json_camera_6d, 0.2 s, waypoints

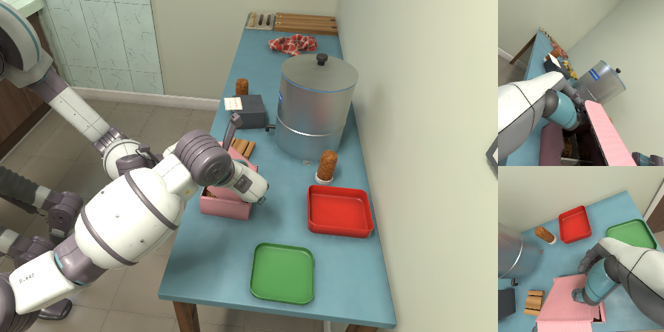R -13 28 874, -12 -7 99, 74 65 14, 44, tips 21 26 153, 29 90 154, 6 90 154. L -78 -35 999, 98 21 -3, -17 69 -70, 0, tips 23 -48 153, 30 -67 155, 6 -69 153. Base. Camera 759, 4 -73 -68
{"right": {"position": [-0.013, 0.028, 0.874], "rotation": [0.656, -0.754, 0.025, 0.745, 0.652, 0.141], "gripper": 0.044, "thumb": [0.021, 0.026, 0.153], "index": [0.029, 0.090, 0.154], "middle": [0.006, 0.090, 0.154]}, "left": {"position": [-0.078, -0.035, 0.999], "rotation": [0.125, -0.691, -0.712, -0.166, 0.693, -0.702], "gripper": 0.000, "thumb": [0.023, -0.048, 0.153], "index": [0.030, -0.067, 0.155], "middle": [0.006, -0.069, 0.153]}, "base": [0.000, 0.000, 0.000]}

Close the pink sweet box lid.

{"right": {"position": [0.010, 0.017, 0.895], "rotation": [0.702, -0.707, 0.083, 0.686, 0.703, 0.189], "gripper": 0.044, "thumb": [0.021, 0.026, 0.153], "index": [0.029, 0.090, 0.154], "middle": [0.006, 0.090, 0.154]}, "left": {"position": [-0.077, -0.033, 1.000], "rotation": [0.130, -0.689, -0.713, -0.170, 0.693, -0.700], "gripper": 0.000, "thumb": [0.023, -0.057, 0.151], "index": [0.030, -0.058, 0.152], "middle": [0.006, -0.067, 0.153]}, "base": [0.000, 0.000, 0.000]}
